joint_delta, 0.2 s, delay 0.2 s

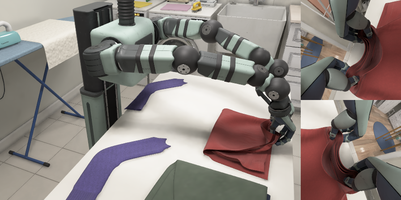R joints 102 -9 22 30 24 -51 -40, 668 -71 47, -27 -17 -95, 83 45 -32, 0, tips 13 36 103, 18 50 106, 3 49 106, -11 46 103. L joints 104 -11 26 34 31 -45 -32, 659 40 47, -28 10 -95, -90 31 30, 1, tips 17 -36 103, 18 -51 106, 4 -49 105, -11 -44 102. Torso joints 647. Base. Camera 636 -921 640, -40 76 -51, 89 46 -1

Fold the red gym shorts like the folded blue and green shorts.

R514522525546496555488515t500488503i498501499m500503499r500506500 L510518518539497550493514t494512502i499499500m499496500r500492500
